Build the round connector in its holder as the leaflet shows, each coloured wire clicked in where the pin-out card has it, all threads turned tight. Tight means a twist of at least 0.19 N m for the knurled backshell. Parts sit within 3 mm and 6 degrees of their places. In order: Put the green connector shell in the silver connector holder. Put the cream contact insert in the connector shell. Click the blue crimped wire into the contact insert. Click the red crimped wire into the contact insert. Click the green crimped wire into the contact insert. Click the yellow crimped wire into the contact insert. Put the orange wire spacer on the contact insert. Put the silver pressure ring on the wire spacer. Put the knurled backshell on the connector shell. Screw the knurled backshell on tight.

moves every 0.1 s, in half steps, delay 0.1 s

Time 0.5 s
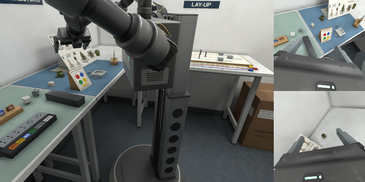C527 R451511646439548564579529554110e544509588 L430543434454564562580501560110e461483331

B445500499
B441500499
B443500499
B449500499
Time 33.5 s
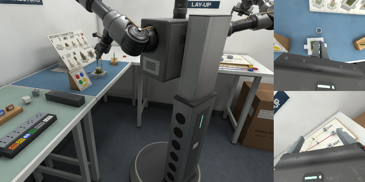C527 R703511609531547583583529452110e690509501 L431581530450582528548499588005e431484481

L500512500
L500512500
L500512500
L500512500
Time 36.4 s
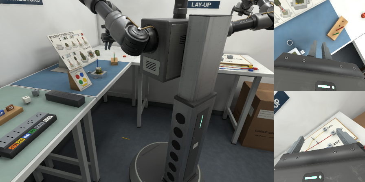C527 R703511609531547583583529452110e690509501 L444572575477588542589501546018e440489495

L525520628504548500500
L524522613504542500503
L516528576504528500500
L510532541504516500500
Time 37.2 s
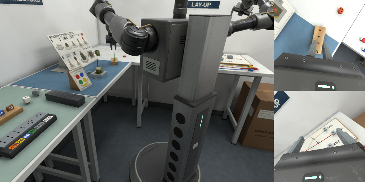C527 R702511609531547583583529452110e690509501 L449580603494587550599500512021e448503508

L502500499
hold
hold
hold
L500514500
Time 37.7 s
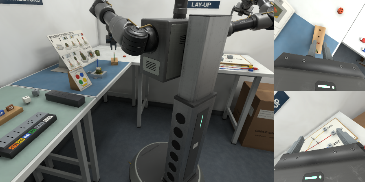C527 R703511609531547583583529452110e690509501 L449580603494587550599500512021e448503508

L502532499
L502548499e501522509
L501554497498500501500
L501550497
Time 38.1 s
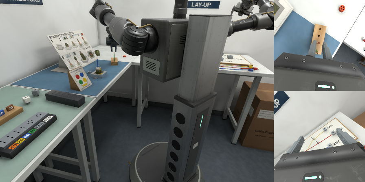C527 R703511609531547583583529452110e690509501 L450586603494587550599500512021e448507509

L502542499
L500524500
hold
hold
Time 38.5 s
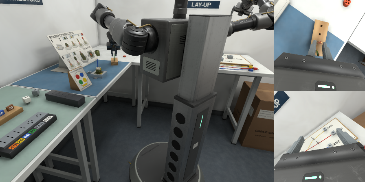C527 R703511609531547583583529452110e690509501 L450594603494587549599500512021e447511510

L499498498500500500479
hold
L500500500
hold
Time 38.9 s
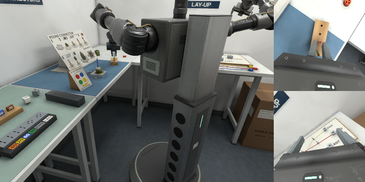C527 R703511609531547583583529452110e690509501 L450593603494587549599500512006e447510510

hold
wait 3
L500482500
L499462498
L495440496
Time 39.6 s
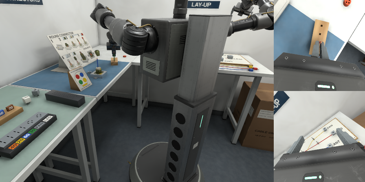C527 R702511609531547583583529452110e690509501 L450591603494587549599500512005e447508510

L486432487
L453440462500498500500
L419458436499496498500
L399470420499494498500
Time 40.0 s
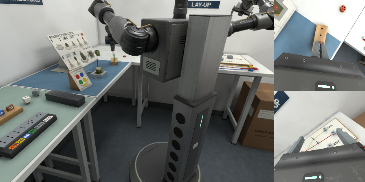C527 R703512609531547583583529452110e690510501 L444579598493587549599501513005e441500502

L394472416
L393468414500496500500
L397468416499496498500
L400470414497494499500
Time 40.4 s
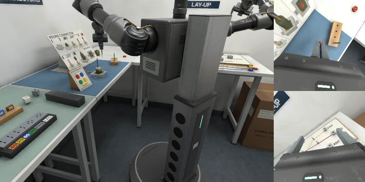C527 R702511609531547583583529452110e690510501 L420572579492587549599499517005e427495484

L403474408498494501500
L418480397500494500500
L433486384499494498500e446506386
L458494372e449512375
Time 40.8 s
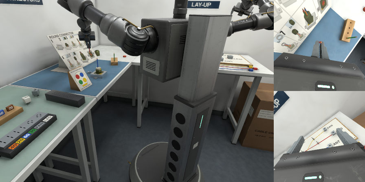C527 R702511609531547583583529452110e690510501 L404568561490587548598499521005e416494464

L485500370498496501500
L529510382498494501500
L568516398497494499500
L601522419499494498500
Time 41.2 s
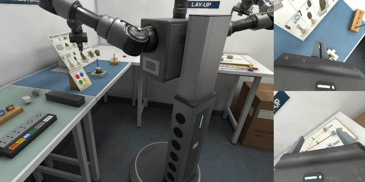C527 R702511609531547583583529452110e690509501 L404569536489587547597500524005e410495441

L615524439499494498500e502490476
L614528453e508482502
L597528467497496499500e509484523
L557526495e503498533
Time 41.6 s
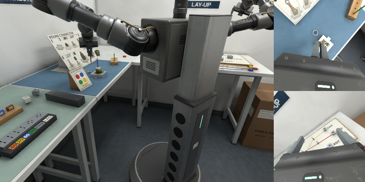C527 R703511609531547583583529452110e690510501 L425574524487587547596499527005e411493439

L521522516e501504534
L499516522e500504523
L495508512
hold
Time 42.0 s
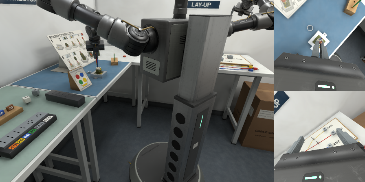C527 R702511609531547583583529452110e690509501 L430578526487588546596499528005e411494444

hold
hold
hold
hold
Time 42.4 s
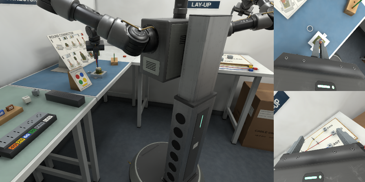C527 R703511609531547583583529452110e690509501 L430578526487588546596499528005e411494444

hold
L500500500
L501504502
L499508503
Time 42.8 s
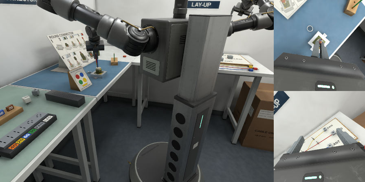C527 R703511609531547583583529452110e690509501 L430578526487588546596499528005e411494444

L498510501502500499500
L500512500
L501512497
L500512500
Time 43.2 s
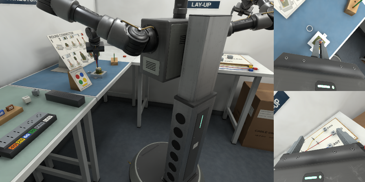C527 R702511609531547583583529452110e690509501 L430581526487588547596499528005e410496445

L500512500
L500512500
L500510500
L500510500
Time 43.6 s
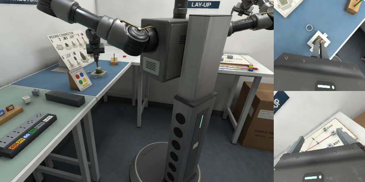C527 R703511609531547583583529452110e690509501 L430583526487588546596499528005e410497445

L500512500
L500512500
L500512500
L500512500
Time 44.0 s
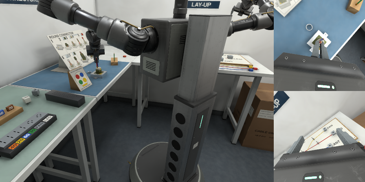C527 R703511609531547583583529452110e690509501 L430585526487588546596499528005e409499446

L500512500
L500510500
L500510500
L499512498
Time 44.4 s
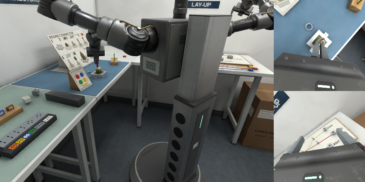C527 R703511609531547583583529452110e690509501 L430587526487587547596499528005e409500446

hold
hold
L500512500
hold
hold
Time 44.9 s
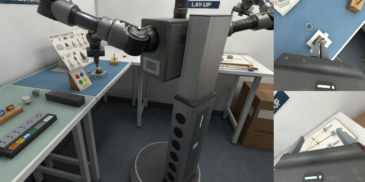C527 R703511609531547583583529452110e690510501 L430587526487587547596499529005e409501446

hold
L500506500497502499510
L499498498497502499508
L502482492
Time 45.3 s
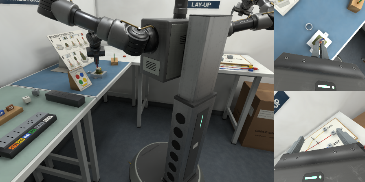C527 R703511609531547583583529452110e690510501 L430587526487588546596500528012e409501446

L505462488
L508444507e517458497
L512436537e526450524
L518446584e533454569
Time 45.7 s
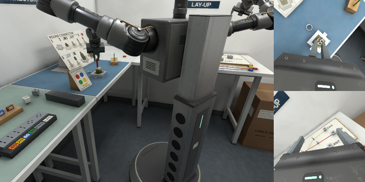C527 R703511608531547583583529452110e690509501 L431578528487588547596499528013e412493446

L525462620500500500503e540468602
L528476636e545482619
L528482636501500502504e551492616
L528486636e555502616
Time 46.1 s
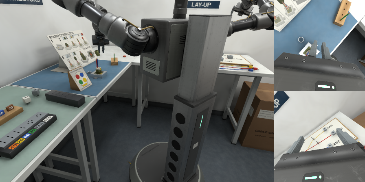C527 R702511609531547583583529452110e690509501 L436571553487588546596499528017e421489469

L528496636503502501500e560512613
L526500637
L527506639
L528512641
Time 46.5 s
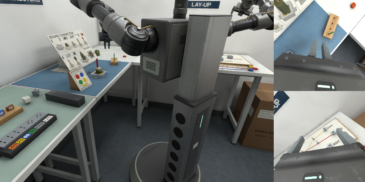C527 R702511609531547583583529452110e690509501 L443571585488588547596499527017e435493492

L527518635504500502503
L523520625
L520524611
L513528575
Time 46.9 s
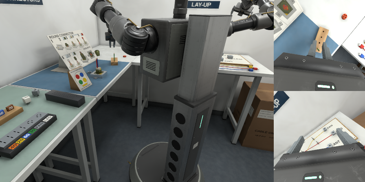C527 R703511609531547583583529452110e690509501 L448575607487587547596499527020e454504512

L507532540
L498522513
hold
hold
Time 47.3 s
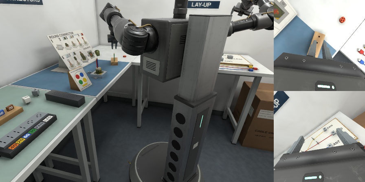C527 R702511609531547583583529452110e690509501 L449580612487587548596500527020e459510516

L499500498500502500500
hold
hold
L501496481
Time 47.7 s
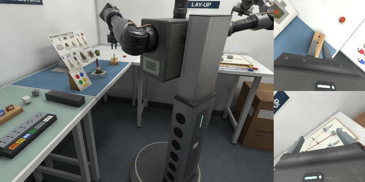C527 R703511609531547583583529452110e690509501 L449580612487587548597500526020e459509516

L504492459500498500500
L507484429
L510484413500498500500e436446440
L509496428
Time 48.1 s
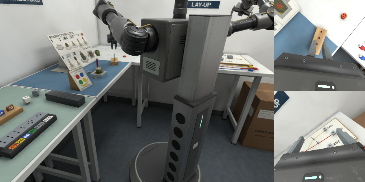C527 R703511609531547583583529452110e690510501 L450577600486587548596500527020e448501507

L507516457
L504520484
hold
L500502500
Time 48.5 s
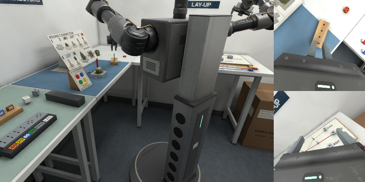C527 R703511609531547583583529452110e690510501 L451580594487587548596500527020e444500504

hold
hold
hold
L500516500
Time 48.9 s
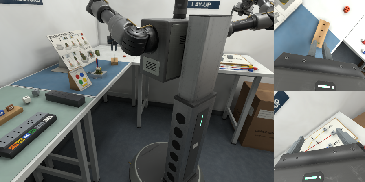C527 R703511609531547583583529452110e690509501 L451579594487587548596500527020e444500504

L502532499
L501548497
L499552498
L501552497
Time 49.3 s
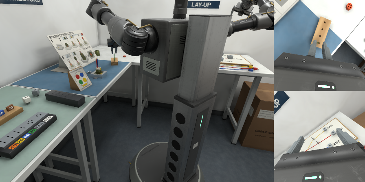C527 R703511609531547583583529452110e690510501 L451589594487587548596500527020e443505505

L501542497
L501524497
hold
L500500500
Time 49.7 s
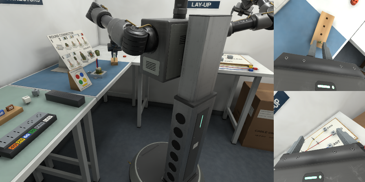C527 R703511609531547583583529452110e690509501 L451593594487587548596500527020e442509506

L500500500500500500480
hold
hold
hold
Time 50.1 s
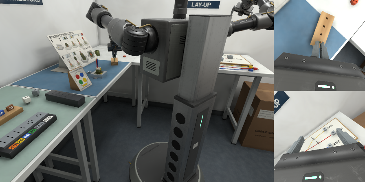C527 R703511609531547583583529452110e690510501 L451594594487587548596500527005e442509506

hold
hold
L500484500
L500464500
